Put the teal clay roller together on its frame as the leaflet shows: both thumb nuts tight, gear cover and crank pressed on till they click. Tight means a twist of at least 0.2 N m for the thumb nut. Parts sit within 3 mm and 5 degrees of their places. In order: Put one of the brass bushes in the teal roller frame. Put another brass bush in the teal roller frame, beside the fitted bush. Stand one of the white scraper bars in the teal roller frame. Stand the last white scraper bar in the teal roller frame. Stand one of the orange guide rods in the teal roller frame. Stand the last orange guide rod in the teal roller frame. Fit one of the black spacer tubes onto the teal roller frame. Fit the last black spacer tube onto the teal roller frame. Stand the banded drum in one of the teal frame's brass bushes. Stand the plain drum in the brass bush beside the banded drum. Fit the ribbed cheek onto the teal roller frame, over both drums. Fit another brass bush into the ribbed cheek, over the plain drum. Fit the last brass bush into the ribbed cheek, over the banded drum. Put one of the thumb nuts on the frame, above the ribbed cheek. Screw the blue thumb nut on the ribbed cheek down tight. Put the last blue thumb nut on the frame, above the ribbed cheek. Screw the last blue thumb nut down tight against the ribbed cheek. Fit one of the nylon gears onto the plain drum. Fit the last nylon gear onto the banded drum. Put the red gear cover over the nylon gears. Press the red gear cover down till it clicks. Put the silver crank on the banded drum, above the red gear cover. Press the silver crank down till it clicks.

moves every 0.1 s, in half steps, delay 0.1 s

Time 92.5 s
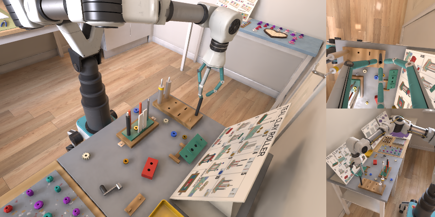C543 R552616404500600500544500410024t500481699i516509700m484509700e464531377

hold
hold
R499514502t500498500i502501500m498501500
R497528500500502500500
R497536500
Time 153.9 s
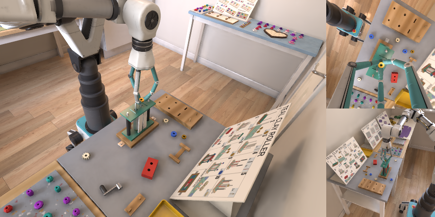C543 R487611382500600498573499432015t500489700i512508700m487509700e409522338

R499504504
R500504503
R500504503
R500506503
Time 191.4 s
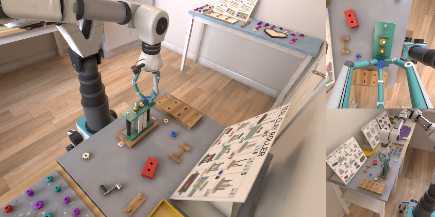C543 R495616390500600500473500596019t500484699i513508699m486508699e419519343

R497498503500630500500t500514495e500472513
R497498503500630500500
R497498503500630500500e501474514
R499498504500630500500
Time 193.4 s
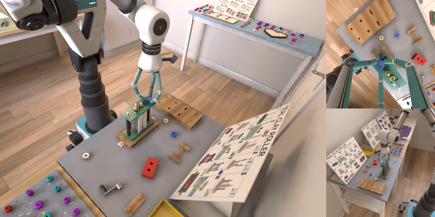C543 R494616390500600501455500411020t500483699i514508699m487509699e424488369

R497500503499622502500t501509497e531444611
R497498503499610502500t501509497e548436657
R500498503497578500500t501511497i483493494m514492495e541452637
R500498503498542499500t501513496i481492493m516491494
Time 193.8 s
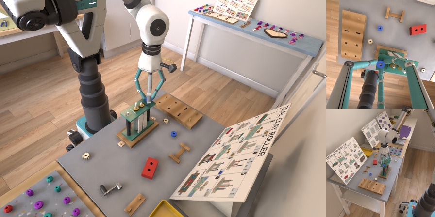C543 R494616390499600500409500459019t500484699i515508699m487508699e430478391

R500498500t501514496i478490492m518490493
Rt501514495i477489491m519489492
Rt501508497i484492494m513492495
Rt501509497i483492494m515493494
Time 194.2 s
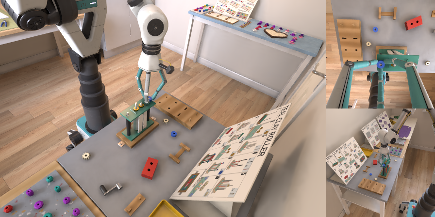C543 R494616390500600501407500463020t500483699i514508699m486508699e431477394

Rt500506498i491496497m509496497
Rt500501500i499500500m501500500
Rt500499500i501500500m500501500
Rt500499500i501501500m499501500
Rt500499500i502501500m499501500
Rt500498500i502502500m499501500
Ri502501500
hold
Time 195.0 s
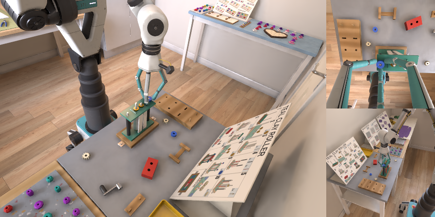C543 R494616390500600501407500462027t500479699i517510699m483510700e431477394

R499498504500480500500i501500500m498501500
R499496504500436500500
R499494504500396500500t500499500i501501500e474528412
R500492503500372500500
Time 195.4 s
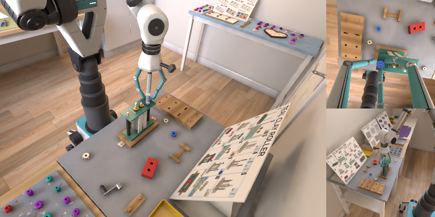C543 R494616390499600501429500429030t500479699i518511699m482511700e429479388

R500492503500364500500e466558374
R500492503498362499500e467562383
R502492501500362497500e471562399
R502492501500362497500e479556421
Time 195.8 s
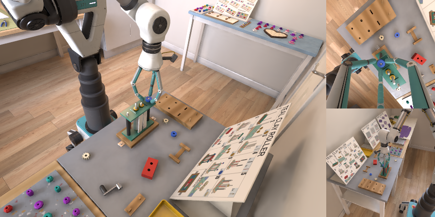C543 R494615390500600500494500400030t500478699i518511699m482511700e423488369

R500494503500362500500e485554433
R500496503500362500500
R500496503500362500500e489552447
R499498502500362500500
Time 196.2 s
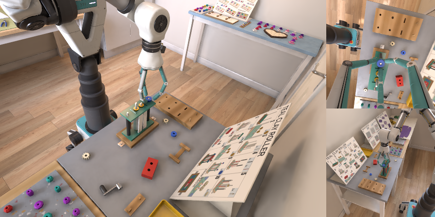C543 R494614390500600500569500428030t500478699i518511699m482511700e421497358

R500498503500360500500e492546460
R499498504500360500500
R500498503500362500500e494544467
R500498503500362500500
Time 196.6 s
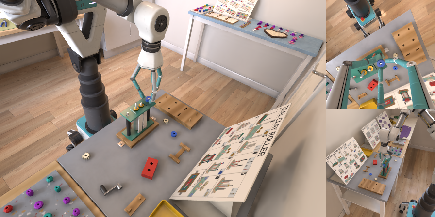C543 R494614390500600500600500503030t500478699i518511699m482511700e419504351

R500498503500362500500e496542471
R500498503498360499500
R499498502498362499500e495534478
R497498503498362499500
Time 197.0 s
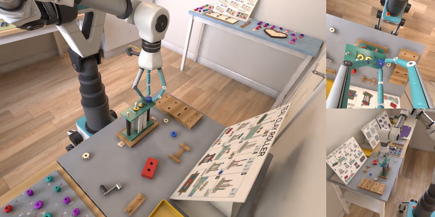C543 R495614390501600500566499576030t500478699i518511699m482511700e419511347

R499498504500362500500e498536480
R500500503499360502500
R500500503500360500500e500534484
R500502503500360500500
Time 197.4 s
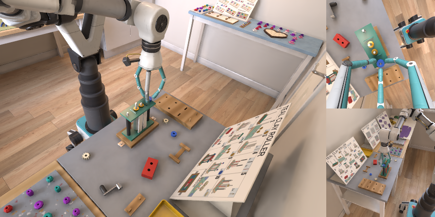C543 R494614390500600500489500599030t500478699i518511699m482511700e419517344

R500502503500362500500e499530486
R500502503498362499500
R500504503498362499500e500532487
R499504504500360500500
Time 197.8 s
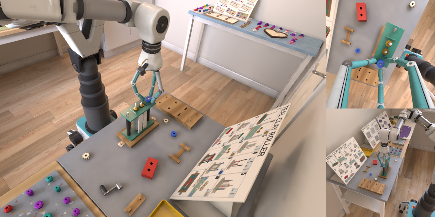C543 R494615390500600500419500559030t500478699i518511699m482511700e419522342

R500504503500360500500e499528489
R500504503500360500500
R500502503500382500500
R497502503500426500500e497512495
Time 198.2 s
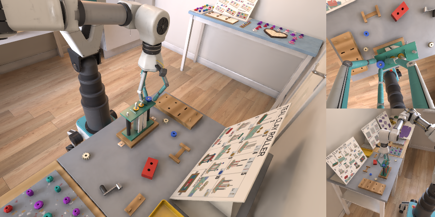C543 R494616390499600500402500482030t500478699i518511699m482511700e419527340

hold
hold
hold
hold
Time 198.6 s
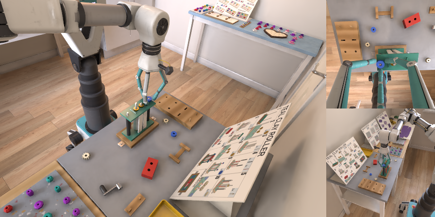C543 R494616390499600500405500468030t500478699i518511699m482511700e419527340

Rt500501500i499499500m502499500
Rt500504500i496497500m504497500
Rm504497500
Rt500504500i496497500m505497500
Rt500498500i496498500m505498500
R500498503t500502500i497498499m504498499
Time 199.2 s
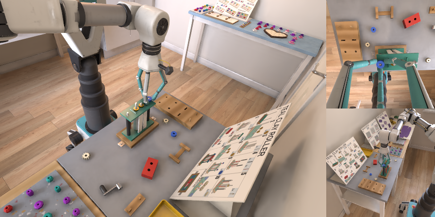C543 R494616390499600500405500469020t500482699i514508699m486508700e419527340

Rt500509497i490494496m511494495
Rt500515495i482490492m519490492
R500498503498504499500t500516494i479488491m522488490
R500496503498540499500t500515495m521488491
R500496503500582500500
R500496503500616500500e496482505
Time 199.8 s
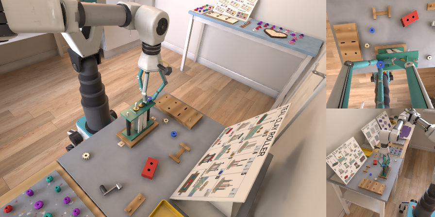C543 R494616390500600500400500497019t500483698i514508699m487507699e419527340

R499496502500630500500
R499496502500634500500e495478506
R499496502500634500500
R499496502500634500500e500476510
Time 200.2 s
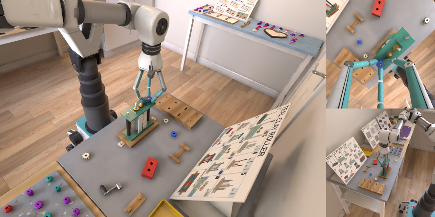C543 R494616390500600501428500569019t500483698i514507699m487508699e419523341

R499498502500634500500i479490491m520488491
R499496502500634500500e498472512
R499498502500636500500
R499496502499636502500i478492491e501470514
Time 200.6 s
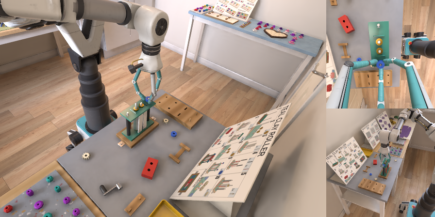C543 R495616390501600501489500599019t500484698i514507699m487509699e419518343

R500498503499636502500
R500496503500634500500e502468517
R500496503500634500500
R499496502500634500500t500508498i484496495m514489494e500468518
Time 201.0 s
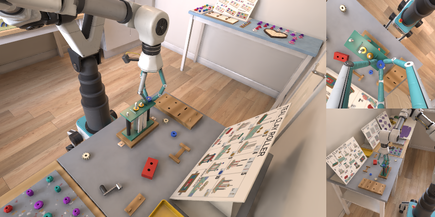C543 R494616390500600500564500577019t500484698i514508699m487509699e419513346

R499498502500634500500t500509498i482495494m515488494
R499496502500634500500t500511497i480494493m518487493e501466521
R497498503500636500500t500513496i478491491m520487491
R500498503500636500500t500511496i481491492m519489492e504462527
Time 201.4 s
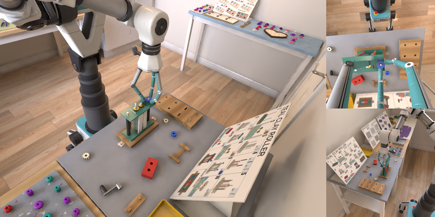C543 R494616390500600500600500507019t500484699i513510699m486507699e420507350

R500498503500636500500i480489492m521489492
R500496503500634500500t500512496i479488491m522489491e506462531
R499498502500634500500
R497498503500634500500t500513496i478489491m522489491e508458538
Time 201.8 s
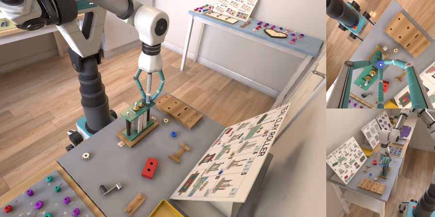C543 R494616390500600500567500426019t500483698i513509699m487508699e421500355

R499496504500634500500
R500496503500636500500e512456546
R500498503500630500500t500511497i481492493m518490493
R499498502500596500500t500508498i483497495m514489495
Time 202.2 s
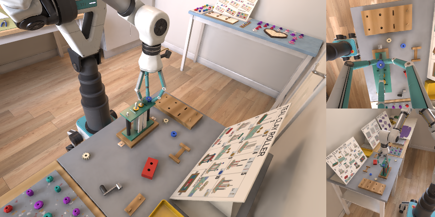C543 R495616390500600500496500400019t500484698i515505699m489511699e423493363

Ri480499494m512488495
Rt500508497i478500493m512485493
Rt500510497i475500492m514483493
Rt500512496i473499491m516482492
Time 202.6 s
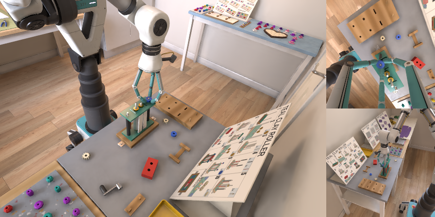C543 R495616390500600500482500402019t500483698i515505699m489511699e423491365

Rt500513495i472499490m517482491
Rt500507498i486498496m510490496
Rt500501500i499500500m501499500
Rt500499500i501500500m499501500
Rt500498500i501501500
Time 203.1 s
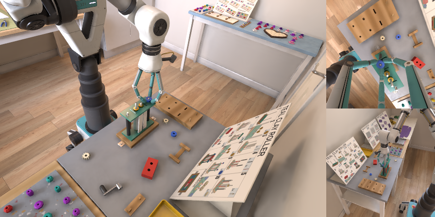C543 R494616390500600500482500402023t500481699i517505699m488512699e423491365

R500498503t500498500i501502500m498501500
Rt500498500i501502500m497501500
Rt500495500i505506500m492503500
Ri504506500m493501500
Rt500497501m494500500
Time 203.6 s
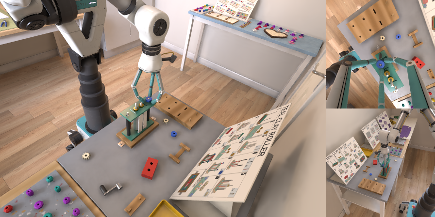C543 R495616390500600500482500402034t500476699i522511699m482513699e423491365

Rm495500501
R499494504500494500500m496500501
R499486504500480500500m496500501
R500482503500454500500e488512483
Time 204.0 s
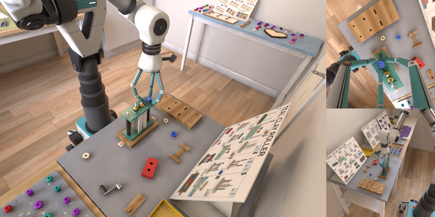C543 R494616390500600500486500401037t500476700i522512699m478512700e423491365

R500484503500420500500m500501500e488524470
R502490501500394500500m501500500e490536461
R502494501500380500500t500499500
R502496501498376499500m501500500
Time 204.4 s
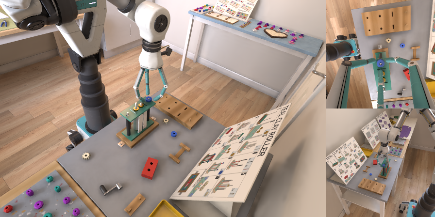C543 R495614390500600500540500408037t500475700i522512699m477512700e421496359

R502496504498376499500e494546459
R502496504498374499500
R502498504500374500500e497540469
R503500503500374500500
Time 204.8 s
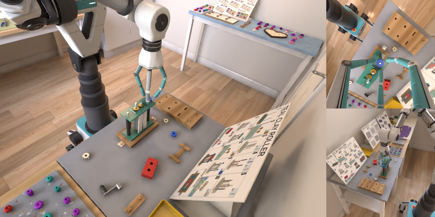C543 R495614390500600500592500460038t500475700i522512699m478513700e420503352

R503500503500376500500
R503500503500376500500e502540476
R503500503500374500500
R502502504498374499500e501536480
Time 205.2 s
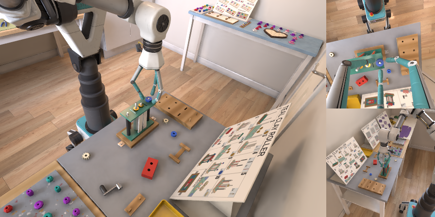C543 R496614390500600501591500542038t500475700i522512699m478513700e420510348

R502504504498374499500
R502506504500386500500e503532484
R500512503500412500500
R500514503500442500500
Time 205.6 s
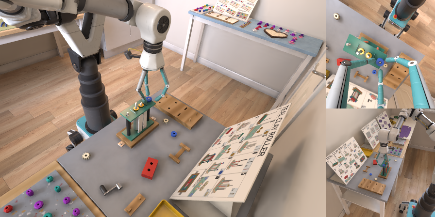C543 R496616390500600501549499587038t500475700i522512699m478513700e420515345

R500510503498470499500
R500504503
hold
Ri499500500
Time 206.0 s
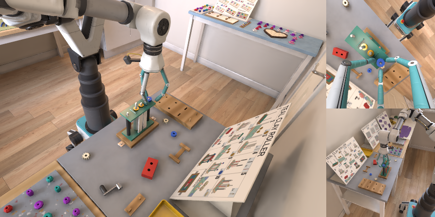C543 R496616390501600500541500591038t500475699i522513699m478513700e420517345

hold
Rt500502500i498499500m503498499
Rt500505500i496498500m505497499
R500500503500500500500m505497500
Rt500505500i496498500m504498500
Rt500505500i496498500m504498500
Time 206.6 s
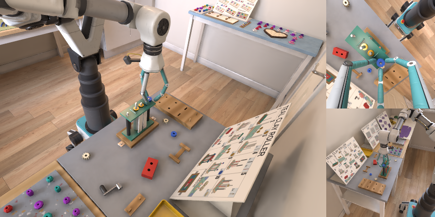C543 R496616390501600500540500591027t500480699i518511699m483510699e420517345

Rm504498500
Rt500499500i501500500m504498500
Rt500499500i501500500m504498500
Rm504498500
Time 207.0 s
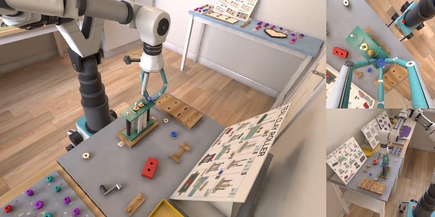C543 R496616390501600500540500591022t500480700i518510699m489507700e420517345

Rm504498500
Rt500502499i498499499m502498499
Rt500510497i488493496m511494495
Rt500517494i479488492m519489491
Rt500519493i476486490m523487489
R497500503500502500500i477486491
R499500502500514500500t500518494
R499498502499528502500i478486491
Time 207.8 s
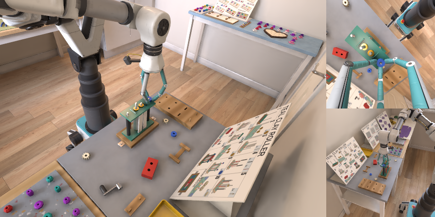C543 R496617390501600500543499590018t500483698i516510698m491505698e420517345

R499498502499538502500
R499500502500542500500e499492504
R499500502500544500500
R497498500500544500500i475490491m520486491
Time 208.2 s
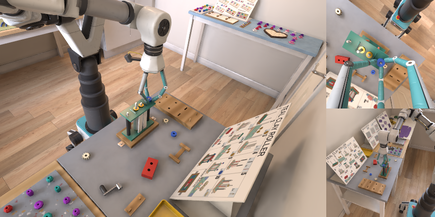C543 R496617389500600500562499578018t500483698i519507698m493507698e420515345

R496498502500544500500
R496500502500544500500t500517495i472493491m517485491
R496500502500546500500e496488505
R497500503499546502500i471494491m516483491
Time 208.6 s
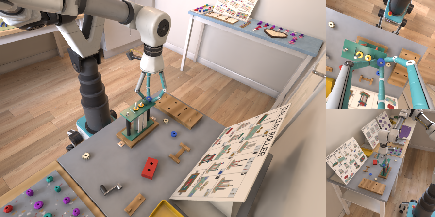C543 R496617389501600501580499560018t500484698i520507699m494507698e420514346

R497500503499546502500
R497500503499544502500i470495490
R497500503498544499500
R497500503498546499500i469496490m515482490
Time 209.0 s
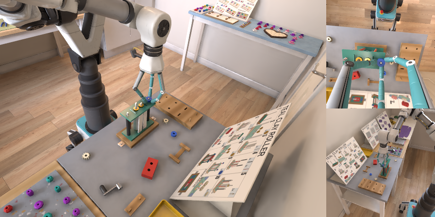C543 R496617388500600500594500534015t500484698i511513698m496507698e420512347

R495498506500546500500t501516494i476487490m513482491
R494498508500546500500t501515495i498486498m512481492e498488506
R494498511500544500500t501515494i496486496m513485492e499486507
R493498512500544500500e499488507
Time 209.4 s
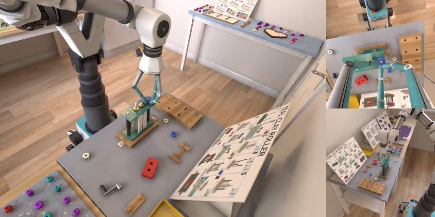C543 R496617387500600499599500511004t500487697i496507693m496496696e420510348

R496496515500544500500t501516495i497490498m516496494e499490504
R499496514502542501500e499492504
R499496514503530500500t501514496i496489497m517497494
hold
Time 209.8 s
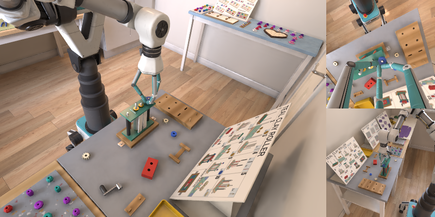C543 R495617386500600499599500487001t500491697i497507693m497497696e420508349

R502496517501506498500t500514495i494487496m520493491
Rt500514495
Rt500514495
Ri494487496
Rt500513496i495491497m517495493
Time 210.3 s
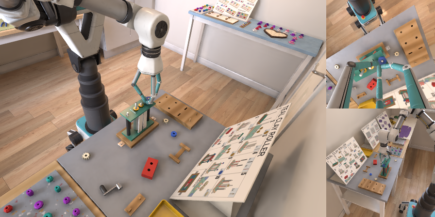C543 R495617386500600499599500484002t500491697i496507694m497497696e420507350

Rt500502499i505497501m505502498
Rt500490501i518505505m489512502
Rt500485502i524508506m482515503
Rt500485502i521507505
Rt500490501i518503503
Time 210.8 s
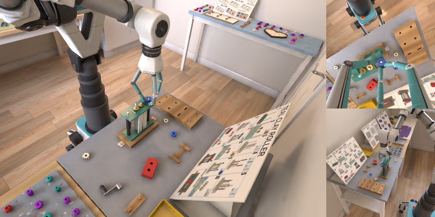C543 R495616388500600500599500485032t500476699i517515699m481510699e421507350

Rt500494501i507498501m496503501
Ri502497500
R498496499500494500500t500503499i494495498m504498499
R497488500500480500500t500511497i485491495m513492496
